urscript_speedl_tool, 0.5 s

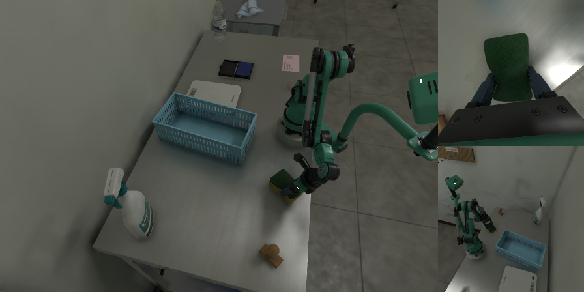R 189 735 391, -33 91 25, 75 9 65, 50. Camera 763, -4 80 60, 100 5 0

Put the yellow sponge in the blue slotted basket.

speedl(in_tool([0.149, -0.029, -0.126, -0.09, 0.00, 0.18]), a=5)
rq_move(91)
